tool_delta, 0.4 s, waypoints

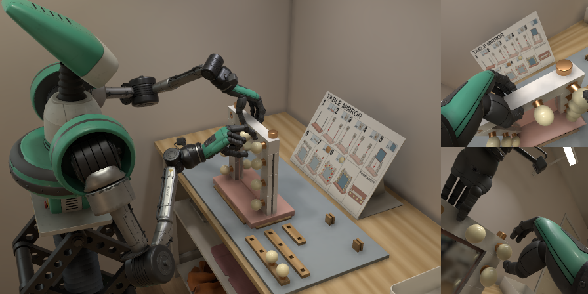R 65 729 1304, 90 40 16, 39 -92 8, 46, tips 15 16 124, 24 77 125, 6 78 126, -10 41 64, -22 40 57. L 80 725 1436, 8 98 -18, -91 0 -42, 30, tips 16 -28 123, 20 -73 126, 4 -74 127, -12 -74 121, -27 -74 109. Base. Camera 1026, -1 49 87, 100 2 0

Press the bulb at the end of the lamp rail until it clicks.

R503523507500500500501t500500500i500500500m500500500r500499502l500500502 L500504500500500499484t504475490i500514497m500507499r501502500l500501500 B500500500
